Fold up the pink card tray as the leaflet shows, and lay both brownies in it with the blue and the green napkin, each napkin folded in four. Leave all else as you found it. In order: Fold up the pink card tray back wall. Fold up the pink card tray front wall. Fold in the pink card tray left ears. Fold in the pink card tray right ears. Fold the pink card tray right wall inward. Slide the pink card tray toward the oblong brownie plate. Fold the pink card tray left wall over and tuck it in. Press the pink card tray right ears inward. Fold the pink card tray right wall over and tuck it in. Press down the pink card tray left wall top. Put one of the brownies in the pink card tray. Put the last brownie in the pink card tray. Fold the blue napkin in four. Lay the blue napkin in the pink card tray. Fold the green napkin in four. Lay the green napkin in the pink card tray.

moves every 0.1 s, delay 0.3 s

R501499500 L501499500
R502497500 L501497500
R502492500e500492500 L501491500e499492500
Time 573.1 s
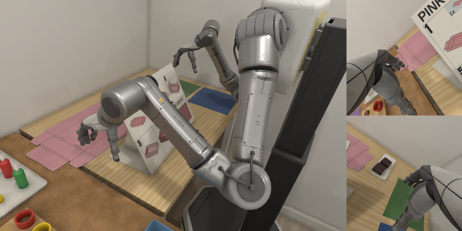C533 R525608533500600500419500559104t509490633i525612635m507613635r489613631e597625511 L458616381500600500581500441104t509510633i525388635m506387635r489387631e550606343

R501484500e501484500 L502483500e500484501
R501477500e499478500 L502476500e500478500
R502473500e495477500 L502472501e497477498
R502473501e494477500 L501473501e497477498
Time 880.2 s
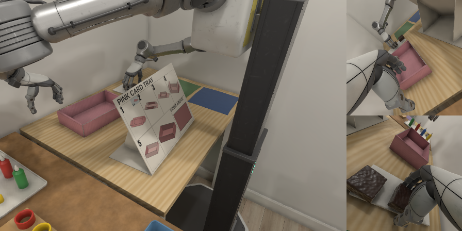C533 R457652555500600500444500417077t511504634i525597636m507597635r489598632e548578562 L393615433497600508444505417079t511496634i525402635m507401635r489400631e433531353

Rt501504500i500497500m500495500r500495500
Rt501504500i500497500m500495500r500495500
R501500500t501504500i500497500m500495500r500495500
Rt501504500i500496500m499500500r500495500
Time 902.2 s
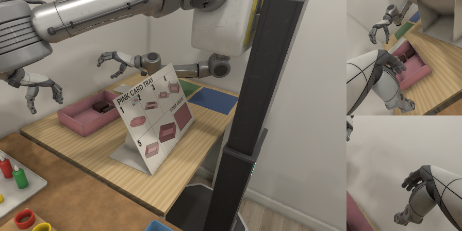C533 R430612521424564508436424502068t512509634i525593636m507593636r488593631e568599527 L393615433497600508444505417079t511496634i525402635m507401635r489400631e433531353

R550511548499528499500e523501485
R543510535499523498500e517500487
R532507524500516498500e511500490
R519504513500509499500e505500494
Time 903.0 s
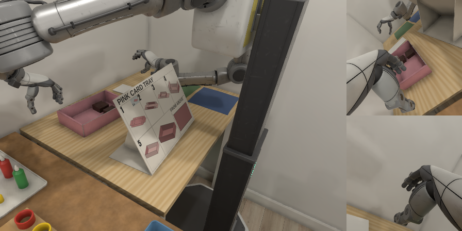C533 R463618558444565552453424544068t512509634i525593636m507593636r488593631e590600515 L393615433497600508444505417079t511496634i525402635m507401635r489400631e433531353

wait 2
L502499501
L503501501498500500500
L506503503496499499500
L509506505493499498500
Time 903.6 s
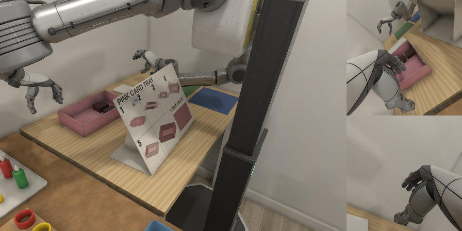C533 R463618558445565553454424545068t512509634i525593636m507593636r488593631e590600514 L393615433497600508444505417079t511496634i525402635m507401635r489400631e433531353

L512508507490499499500e496507510
L515509509487498499500e496509512
L516510510485497500500e496511514
L516510513484495502500e495512517
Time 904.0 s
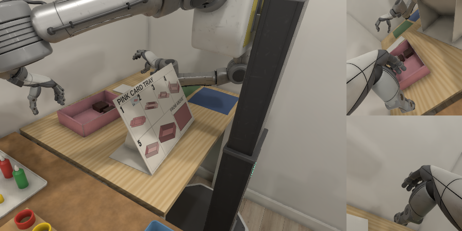C533 R463618558445565553454424545068t512509634i525593636m507593636r488593631e590600514 L395617434499600502445501417079t511496634i525402635m507401635r489400631e432531355

L516508518483493505500e495513519
L516505523483492508500e495514521
L516502528485490511500
L516499533488488514500
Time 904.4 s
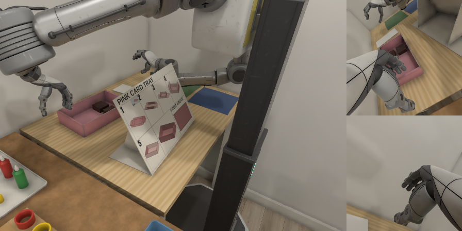C533 R463618558445565553454424545068t512509634i525593636m507593636r488593631e590600514 L401622437499598482449484416079t511496634i525402635m507401635r489400631e431536360

L517494539492486516500
L518489544497484518500e496513527
L520484550503482519500e496512528
L524478554509482520500e496511528
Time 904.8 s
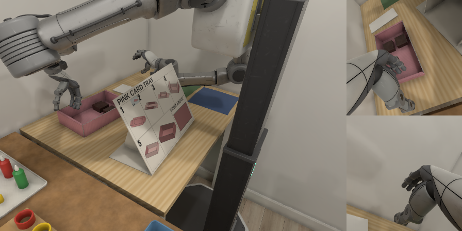C533 R463618558445565553454424545068t512509634i525593636m507593636r488593631e590600514 L407623447489591460465459416079t511496634i525402635m507401635r489400631e429541369

L528473556515482519500e497511529
L532467556520482516500e498509528
L535463555524483513500e499509528
L538459552528484510500e500508527
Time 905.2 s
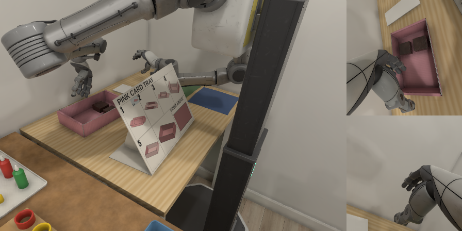C533 R463618558445565553454424545068t512509634i525593636m507593636r488593631e590601514 L414617467476587457499456410079t511496634i525402635m507401635r489400631e427546380

L540457546530486506500e500506525
L540455540531489502500e501505523
L540456534530491500500e501505521
L537458527528493498500e501504519
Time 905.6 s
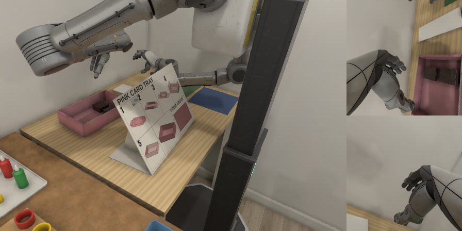C533 R463618558445565553454424545068t512509634i525593636m507593636r488593631e590601514 L428602491467592480529490405079t511496634i525402635m507401635r489400631e427550392

L534462521525495496500e501503516
L529467515521496496500e501503513
L523473511517498496500e501501510
L517480507513499497500e500500507
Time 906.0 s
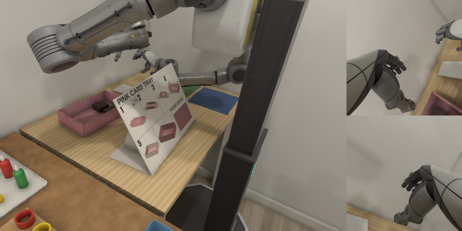C533 R463618558445565553454424545068t512509634i525593636m507593636r488593631e590600514 L444583508467593516542530415079t511496634i525402635m507401635r489400631e427552402

L510488503508499498500e500500503
L505495500e500500501
L502499499501500499500
hold
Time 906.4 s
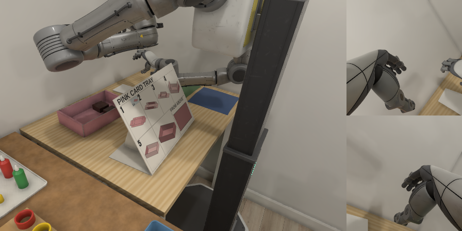C533 R463618558445565553454424545068t512509634i525593636m507593636r488593631e590600514 L454571514471587539548548427079t511496634i525402635m507401635r489400631e428553406

hold
hold
hold
hold
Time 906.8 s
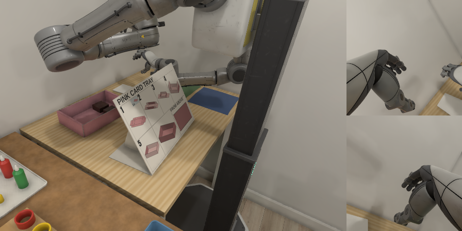C533 R463618558445565553454424545068t512509634i525593636m507593636r488593631e589600514 L455570514472587542549550429079t511496634i525402635m507401635r489400631e428553407

hold
R501499500
R503497504500502500500 L501499498
R506494513499505499500e497501501
R511493522497509497500e496501501 L501499499
R516493530494512495500e494501499
R521496534492515492500e492501496
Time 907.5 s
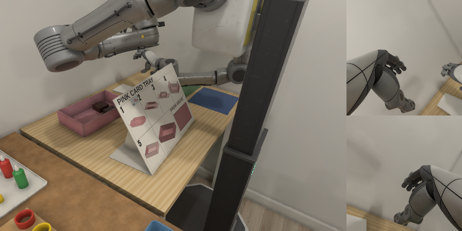C533 R464617559446565554454424546068t512509634i525593636m507593636r488593631e589600514 L455570514472587542549550428079t511496634i525402635m507401635r489400631e428553406

R525501533489515489500e491502495
R528507527485512486500e490502495
R528513517481508484500e490502494
R525517506479503482500e488501494
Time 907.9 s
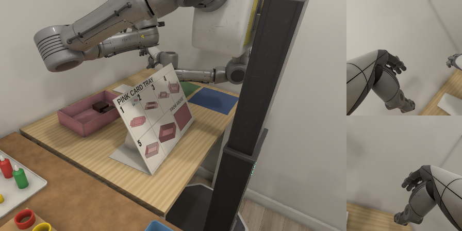C533 R471616572462574555457433561068t512509634i525593636m507593636r488593631e588601514 L455570514472587542549550428079t511496634i525402635m507401635r489400631e428553406

R520519495478497483500e488501494
R514517485479492485500e488501495
R509513479481488487500e489501496
R506508477484486490500e490501497
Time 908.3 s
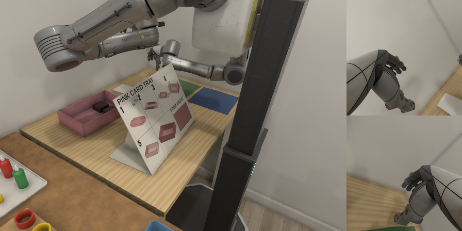C533 R483623577485593534451463579068t512509634i525593636m507593636r488593631e585601512 L455570514472587542549550428079t511496634i525402635m507401635r489400631e428553406

R504504479487487493500e493501499
R502501484491490496500e494501500
R501499490495494498500e495500500
hold
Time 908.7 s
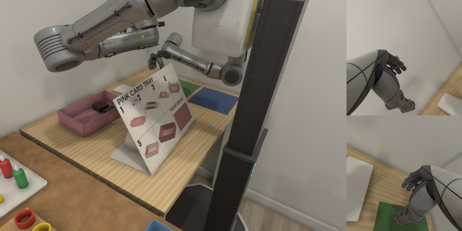C533 R487629568498600507433493574068t512509634i525593636m507593636r488593631e582602509 L455570514472587541549550428079t511496634i525402635m507401635r489400631e428553406

R501499499499500500500
hold
hold
hold
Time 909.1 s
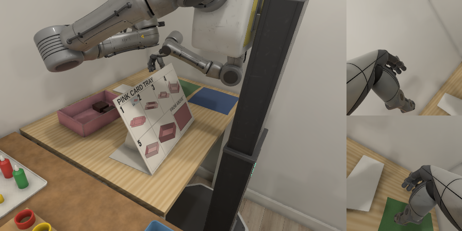C533 R487629564500600500428500569068t512509634i525593636m507593636r488593631e580602509 L455570514472587542549550428079t511496634i525402635m507401635r489400631e428553406

hold
R500499499
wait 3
B498497500
B491490500
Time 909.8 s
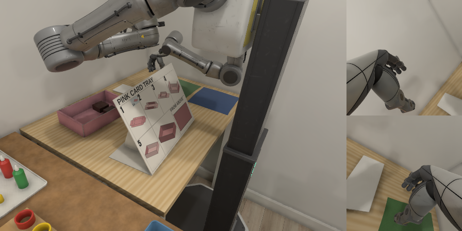C533 R487629564500600500428500569068t512509634i525593636m507593636r488593631e580602509 L455570514472587542549550428079t511496634i525402635m507401635r489400631e428553406

B482481500
B473472500
B466464500
L506498502 B461458500
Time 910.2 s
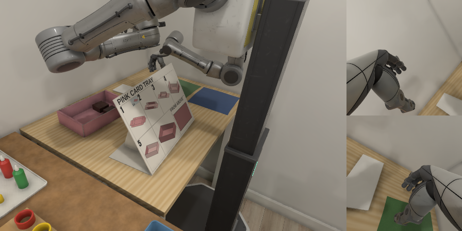C533 R489629565501600500428500569068t512509634i525593636m507593636r488593631e582602509 L457571514473587542549550429079t511496634i525402635m507401635r489400631e430553407

B457453500
R499500500 B456452500
B456453500
B459456500
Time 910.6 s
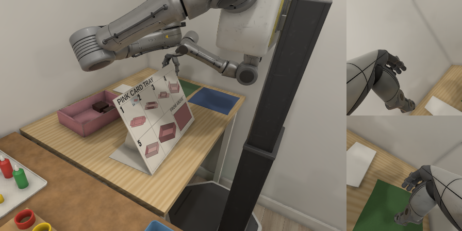C533 R508629570500600500428500569068t512509634i525593636m507593636r488593631e601602514 L476570519472587542549550428079t511496634i525402635m507401635r489400631e449553413

B462460500
B469467501
B477475500
B486484500
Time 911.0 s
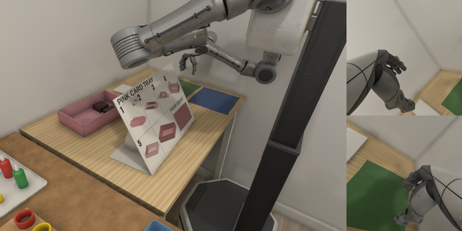C533 R533629577500600500428500569068t512509634i525593636m507593636r488593631e627602522 L502570527472587541549550428079t511496634i525402635m507401635r489400631e474553420

B494493500
hold
hold
hold
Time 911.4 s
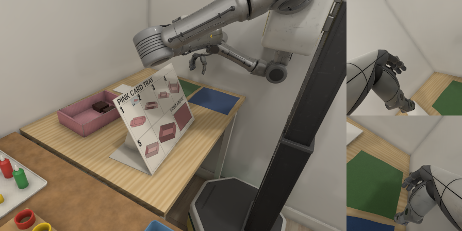C533 R549629582500600500428500569068t512509634i525593636m507593636r488593631e641602526 L518570532472587541549550428079t511496634i525402635m507401635r489400631e489553423

hold
hold
hold
hold
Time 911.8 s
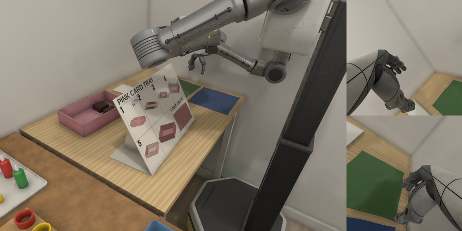C533 R547629581500600500428500569068t512509634i525593636m507593636r488593631e641602526 L516570531472587542549550429079t511496634i525402635m507401635r489400631e489553424

hold
hold
hold
L502500500
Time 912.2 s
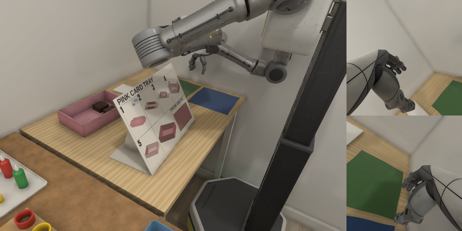C533 R548629582500600500428500569068t512509634i525593636m507593636r488593631e642602526 L517570531472587541549550429079t511496634i525402635m507401635r489400631e490553424

L503503502499500500500e505508501
L505507504498500500500e513520502
L507512506496501499500e522532504
L508518508494501499500e532542504
L507523508493500498500e544550505
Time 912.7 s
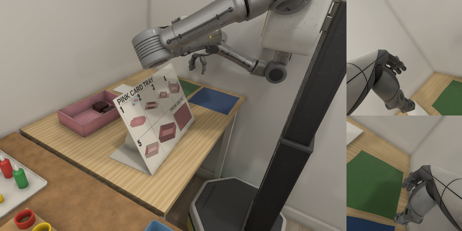C533 R548629581500600500428500569068t512509634i525593636m507593636r488593631e642602526 L517571532472587541549550428079t511496634i525402635m507401635r489400631e490555424

L506528507492499497500e555554504
L505533503490499495500e565555504
L503538498489499494500e573551503
L502543493488498492500e577544502
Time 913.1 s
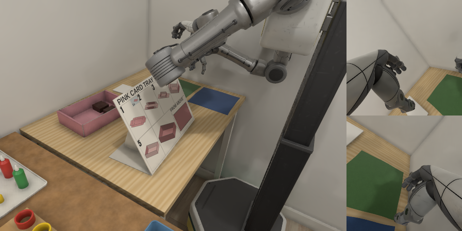C533 R548629582500600500428500569068t512509634i525593636m507593636r488593631e642602526 L520578535474591534549542424079t511496634i525402635m507401635r489400631e503571426

L502546487488498491500e578536503
L503546483489499491500e573527503
L505543481490500491500e565518503
L506538482491500492500e554511504
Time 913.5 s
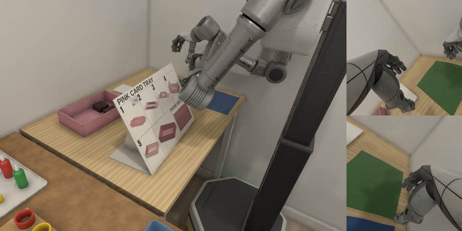C533 R548629582500600500428500569068t512509634i525593636m507593636r488593631e642602526 L521594534483597519554525419079t511496634i525402635m507401635r489400631e532592427

L506529485493500494500e540506503
L505517490496500497500e524503502
L502507495e511501501
L501501498500499500500
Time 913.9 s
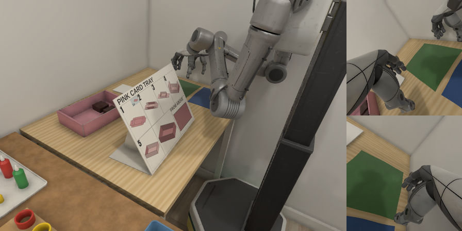C533 R548629582500600500428500569068t512509634i525593636m507593636r488593631e642602526 L523613526497600504556505417079t511496634i525402635m507401635r489400631e560600428

hold
L501499499500500500500
Ri500499500m500499500r500499500 Lt500498500i500501500m500501500r500501500
R500504500500499500500t500501500r500498500e505499509 L500508507500499500500m500501500r500504500e488499500
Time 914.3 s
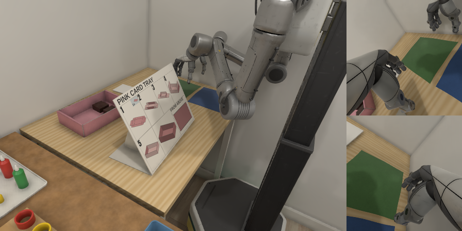C533 R548629582500600500428500569068t512509634i525593636m507593636r488593631e641602526 L524618524500600500556500417079t511496634i525402635m507401635r489400631e567601428

R500510501500497500500t500509500i500495500m500497500r500496500e512498519 L500520518500497500500t500492500i499504500m500502500r500507500e477497502
R500514503500496500500t500502500i500498500r500498500e515496526 L499527525500496500500t500498500i500501500m500501500r500501500e470495504
R500515503500496500500t500503500i500496500m500496500r500497500e515495526 L500528526500496500500t500497500i500503500m500504500r500501500e470494507
R500514503500497500500t500502500i500498500m500499500r500496500e511496520 L500528525501496500500t501496500i500505500m500505500r500504500e471493510
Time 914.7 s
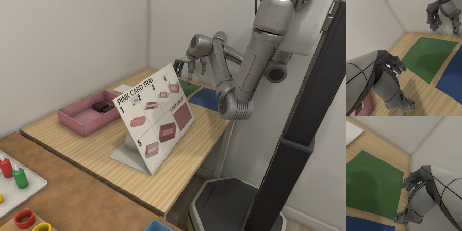C533 R548630582500600500427500569066t512509634i525592636m507592636r488592631e642602528 L524620526500600500557500418076t511495634i525403635m507402635r489403631e565601428

R501498500500500500500t501512498i499493499m500497499 L501495496500500500500t501495500m500505500e503500499
Rt502522497i499488499m500494499 Lt501495500i500505500m500505500r500505500e514504495
Rt502526495i499485498m500491499 Li500504500m500505500r500504500
Rt501518496m500492499 Lt500493500i500504500m500502500
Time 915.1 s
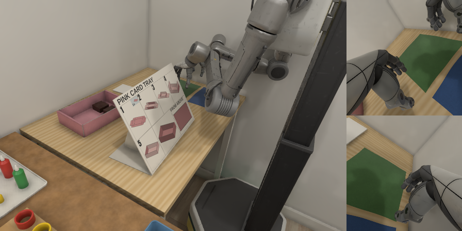C533 R548634582500600500425500566057t513515634i525587636m507589636r488587631e646601534 L524631536500600499562499421066t512489634i525408635m507407635r489407631e553599431

Rt499508498 Lt501481498i499510499m500505499
Rt497482504i501507502m500500501r500494500 Lt500501500i500501500m500501500
Rt496477504i501512502m500505501r500498500 Li500497500
Rt496479503i501513501m500507501r500502500
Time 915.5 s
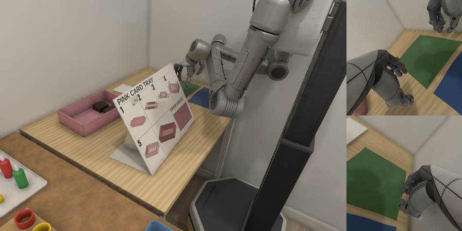C533 R548634582501600500425501566018t517541630i524572633m506579634r488586631e646601534 L524627532500600499560499420054t513482634i525413635m506411635r489412631e557600430

hold
Ri500503500
hold
Rt500499500
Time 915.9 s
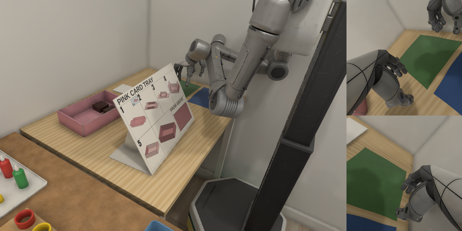C533 R548634582501600500425501566050t513519634i525584635m507584635r488585631e646601534 L524627532500600499560499420056t513485634i525413635m506412635r489412631e557600430

Re493502487
Re486503474
Re482503469
Re484502474
hold
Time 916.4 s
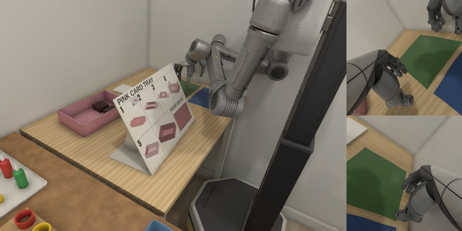C533 R548634582500600500425501566054t513516634i525586635m507586635r488587631e645601533 L524627532500600499560499420056t513485634i525413635m506412635r489412631e557600430

hold
hold
R501502500t500501500
R500512501t500502500i500499500r500498500e508500511
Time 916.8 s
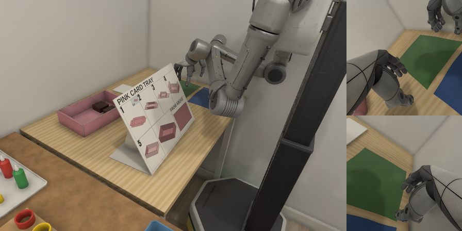C533 R548634582500600499425501566054t513516634i525586635m507586635r488587631e640602523 L524627532500600499560499420056t513485634i525413635m506412635r489412631e557600430

R500520501t500507500i500497500m500498500e515499521
R501516501t500501500i500499500m500499500r500499500e512499517
Rt500504500i500497500m500498500r500499500e505499507
Rt500498500i500499500m500499500
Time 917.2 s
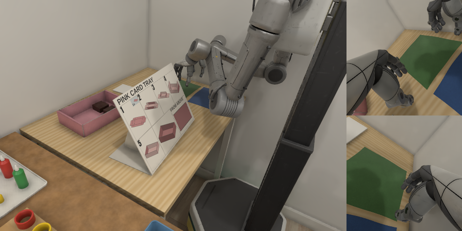C533 R548636583501600500425501566053t513516634i525586635m507586635r488586631e641602524 L524627532500600499560499420056t513485634i525413635m506412635r489412631e557600430

hold
Ri500501500
hold
B497502498
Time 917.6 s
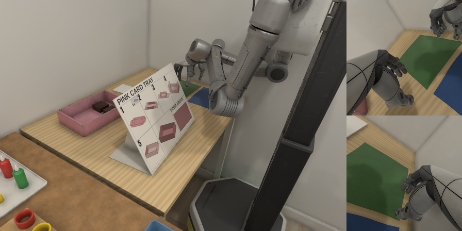C533 R548640583501600500425501566047t514520634i525583635m506584635r489585631e644601528 L524627532500600499560499420056t513485634i525413635m506412635r489412631e557600430

B490507493
B479514485
L502498496 B468521477
B458527470
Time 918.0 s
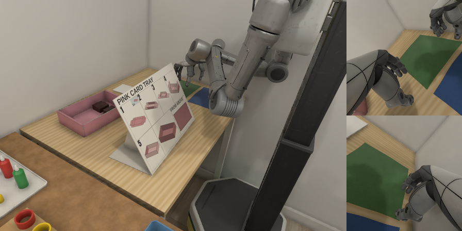C533 R548640583501600500425501566049t513518634i525584635m506583635r489584631e644601528 L524627532500600499560499420056t513485634i525413635m506412635r489412631e557600430

B451532465
B447536463
B447537462
R498500500 B448536462
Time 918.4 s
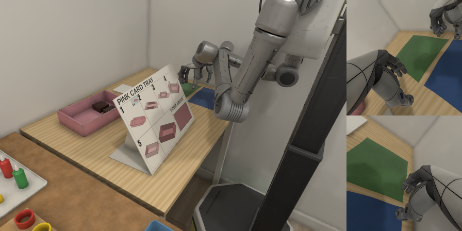C533 R562640574501600499429501571049t513518634i525584635m506583635r489584631e655602513 L535627525500600499555499417056t513485634i525413635m506412635r489412631e561600420

B451533464
B457528469
B466523475
B476516483
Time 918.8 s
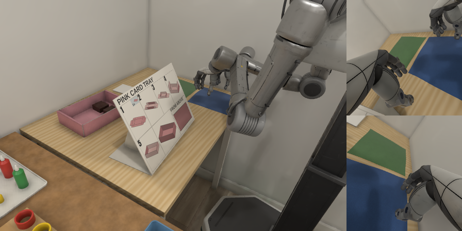C533 R585640555500600500437500578049t513518634i525584635m506583635r489584631e671602485 L554627509500600499546499411056t513485634i525413635m506412635r489412631e568600403

B487508491
hold
hold
hold
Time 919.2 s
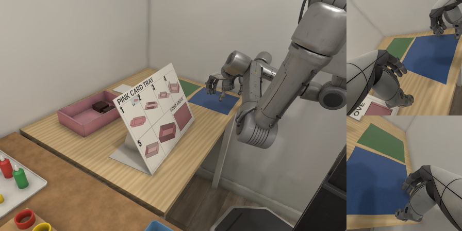C533 R600640540500600500444500583049t513518634i525584635m506583635r489584631e680602464 L565626497500600499539500408056t513485634i525413635m506412635r489412631e571600391

hold
hold
hold
hold
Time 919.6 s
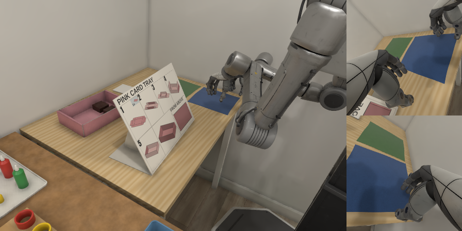C533 R601641541500600499444501583049t513518634i525584635m506583635r489584631e680602463 L565627498500600499538499408056t513485634i525413635m506412635r489412631e571600390

hold
hold
hold
R489493509500497500500t500501500r500499500e501498525 L494498510500497500500t500498500i500502500m500502500r500502500e485495512
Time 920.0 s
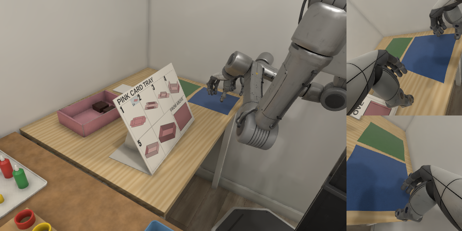C533 R601640540500600500444500583049t513518634i525584635m506583635r489584631e681601463 L566627497500600499538499408056t513485634i525413635m506412635r489412631e571600390

R478489519500495500500i500498500m500499500e496495543 L487498521500494500500t500495500m500501500r500504500e470490523
R472487526500493500500t500504500r500498500e487494545 L481498528500492500500t501485499i500508500m500504500e464486529
R471488526500493500500t500501500i500499500m500499500r500499500e481494537 L481498529501492500500t500498500i500502500m500502500e465484528
R472486524500493500500t500503500i500498500m500499500r500499500e479493534 L482496527501492500500t500499500i500501500r500502500e467482528
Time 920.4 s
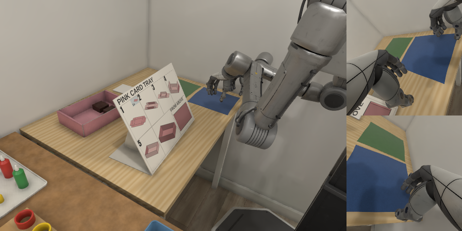C533 R599639541500600500443500582049t513518634i525584635m506583635r489584631e681601466 L565627498500600499540499408056t513485634i525413635m506413635r489413631e569599392

R473485522501494501500t500501500m500499500r500499500e479491532 L484496525501493500500t499504501i500501500m500501500e478483528
R474484523501494501500t500503500r500498500 L484496525501493500500t500501500i500501500m500501500r500502500e491486528
R474485523501493501500t500507499i500496500m500498500r500498500 L484496526501492500500t500494499i500504500m500502500r500502500e499488528
R473486524500493501500t500501500i500499500m500500501 L483497527501492500500t500499500i500502500m500502500
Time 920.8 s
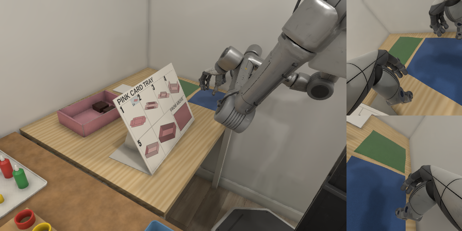C533 R587635553501600499435501576045t514520634i525582635m506582635r489583631e674599483 L557626511500600499550499413046t514478634i525417635m506416635r489416631e555592404

R472487524500494500500i500499500m500499500 L482497528501492500500t500497500m500501500r500503500
R472486524500494500500m500498500r500499500 L483497527501493500500t500490498i500506499m500504499
R474487521501494501500 L484497524501493501500t500501500i500501500m500503500
R484490513501496501500 L490498514t500498500i500502500m500501500
